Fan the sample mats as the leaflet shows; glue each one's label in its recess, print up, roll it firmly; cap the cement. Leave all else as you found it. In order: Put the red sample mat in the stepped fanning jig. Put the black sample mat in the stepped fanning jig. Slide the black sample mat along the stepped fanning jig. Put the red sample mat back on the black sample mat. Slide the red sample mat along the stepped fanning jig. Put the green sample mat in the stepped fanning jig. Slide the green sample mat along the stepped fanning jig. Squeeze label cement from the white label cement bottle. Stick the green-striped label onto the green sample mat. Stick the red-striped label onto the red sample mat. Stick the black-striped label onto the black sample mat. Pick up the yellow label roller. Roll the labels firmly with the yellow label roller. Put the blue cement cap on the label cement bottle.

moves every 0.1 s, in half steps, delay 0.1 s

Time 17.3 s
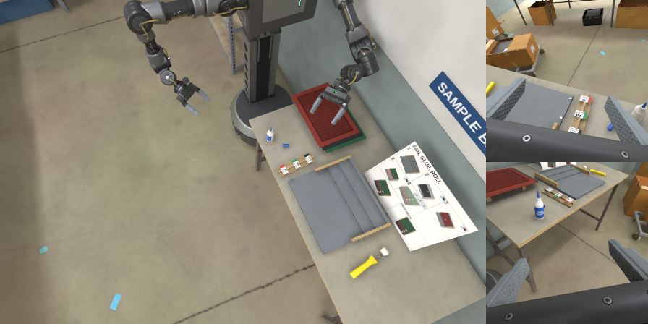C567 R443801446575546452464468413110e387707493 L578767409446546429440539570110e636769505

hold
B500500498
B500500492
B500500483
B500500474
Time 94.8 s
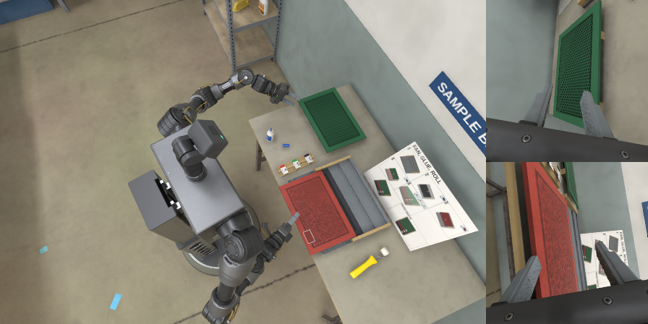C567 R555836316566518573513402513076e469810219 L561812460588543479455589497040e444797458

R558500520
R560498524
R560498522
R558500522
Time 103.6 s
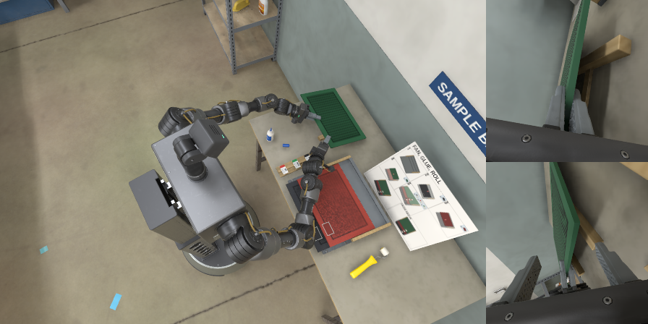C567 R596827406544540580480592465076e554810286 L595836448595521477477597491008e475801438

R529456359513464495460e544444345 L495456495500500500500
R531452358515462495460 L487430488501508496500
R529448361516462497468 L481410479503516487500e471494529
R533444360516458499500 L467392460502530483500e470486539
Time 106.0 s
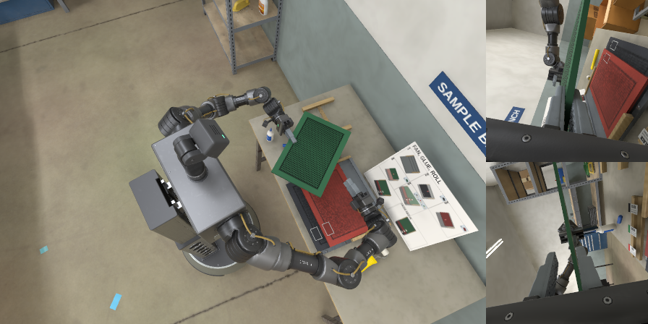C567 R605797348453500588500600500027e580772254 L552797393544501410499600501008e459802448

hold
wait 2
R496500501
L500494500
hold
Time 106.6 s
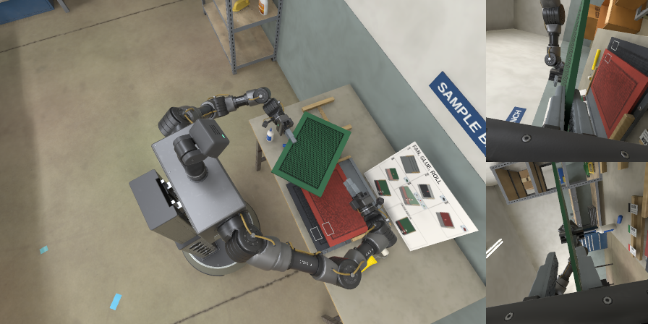C567 R605798348453500588500600500027e580772254 L552797393544500410500600500008e459802447

hold
hold
R490498519 L498494498
R480500539500498500500
R469502556
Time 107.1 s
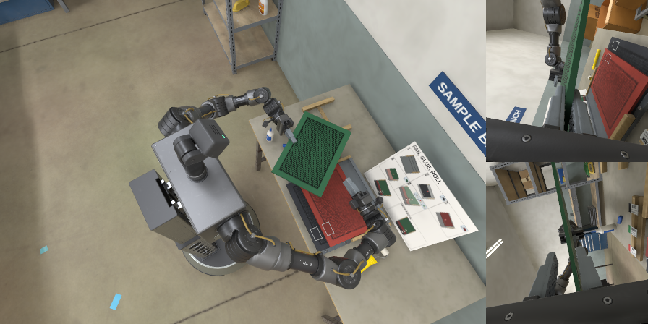C567 R604798350453500588500600500027e580772254 L552797393544500410500600500008e459802447

R469502558
R469500556500500502500
R472498549
R473498545
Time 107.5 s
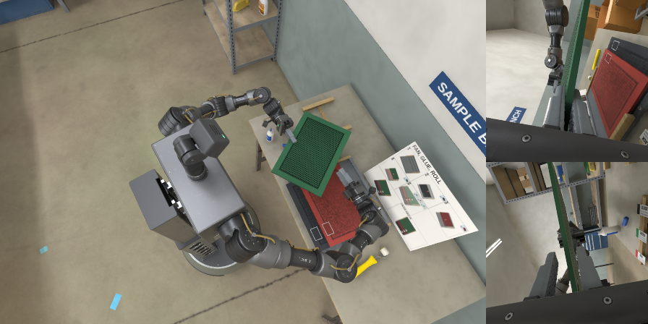C567 R598798361452499588499600500027e579777259 L552797394544500410500600500008e459802447

R475498544
R475498544
R475498544
R476498542
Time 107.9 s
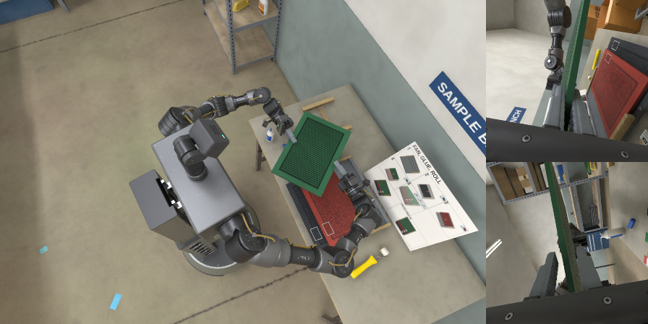C567 R594798370452499588499600500027e578780263 L552797393544500410500600500008e459802447

R477498538
R486498521
hold
hold
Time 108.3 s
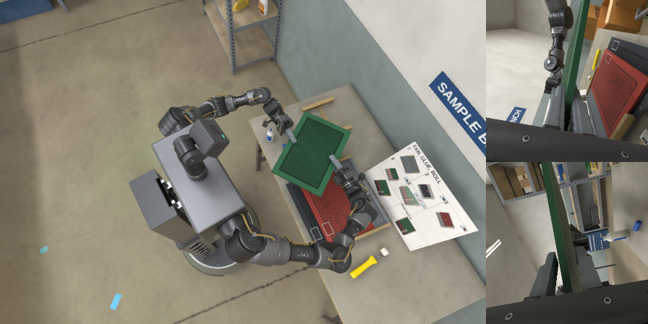C567 R590798376452499588499600500027e577783267 L552797394544500410500600500008e459802447

R500500498500500500473
hold
hold
R498498500
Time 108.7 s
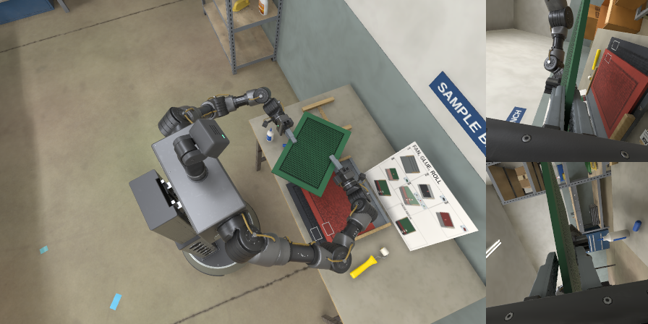C567 R590798376452499588499600500011e577783267 L552797393544500410500600500008e459802447

hold
hold
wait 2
L498498498500500498532
hold
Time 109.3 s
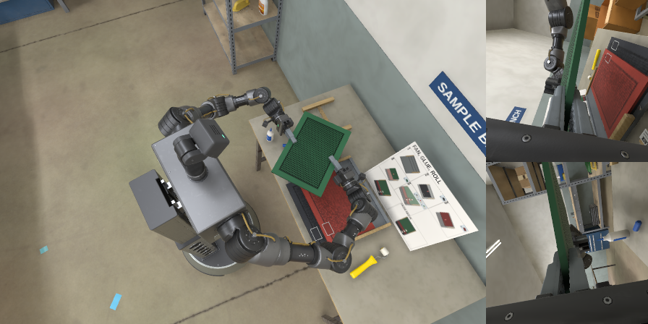C567 R590798376452499588499600500008e578783267 L552797394544500410500600500008e459802447

hold
hold
hold
hold
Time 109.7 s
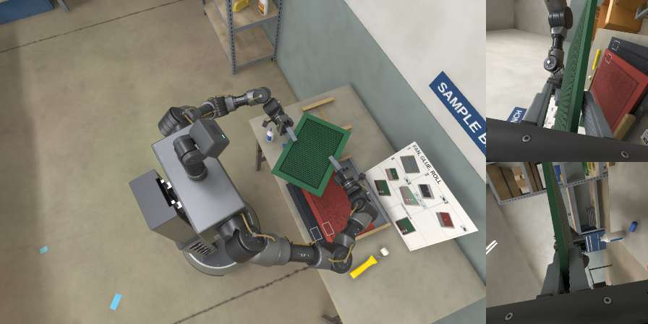C567 R590798376452502588501600499008e578782267 L552797393544500410500600500040e459802447

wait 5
L500500500
hold
hold
hold
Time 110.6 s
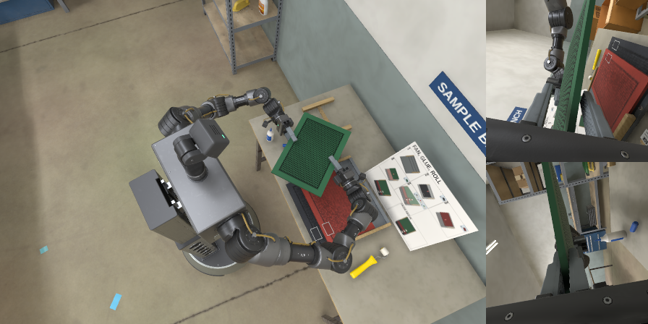C567 R590798376452501588501600499008e578782267 L552797393544500410500600500040e459802447

L488498519
L476498542
L468500562
R496494499 L466500569
R493488485499504515500 L465500575507498492500
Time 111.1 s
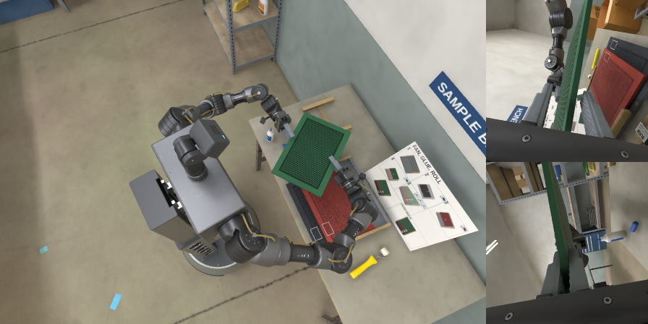C567 R590798376452501588501600499008e578782267 L548797402544500410500600500040e454799452

R489482468491510526500 L464500579517492482500
R481476451483516547500 L469504576541484461500
R475470440479520564500 L475510567561476442500
R470470439478522576500 L483516563579474430500
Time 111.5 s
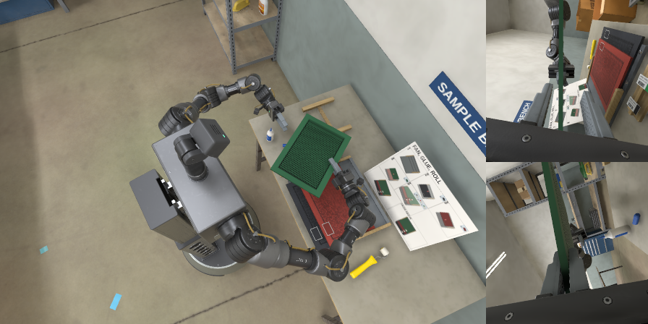C567 R588796370460501592481598490008e571790254 L542798417551507414517597518040e443795460

R471472443478524580500 L484520561585476430500
R471476449483524581500 L484522561591480437500
R471482449486524585500 L485524563596484442500
R467484450490524586500 L485526563602490449500
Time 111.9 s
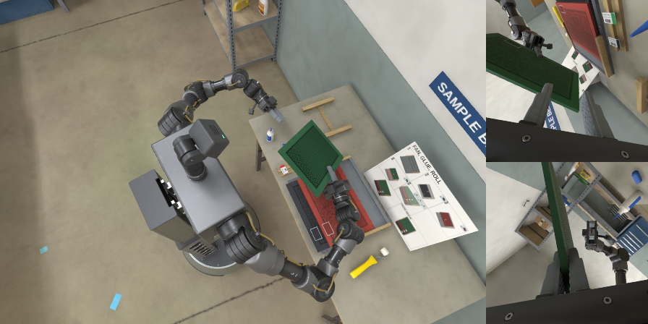C567 R583792359478501598432571484008e558798239 L539802429570525433546555569040e427792464

R466488448494524585500 L485530563605494457500
R465492450498526584500 L483534563609500466500
R463498451502526584500 L483536563611506476500
R461502453506524583500 L482536561612512486500
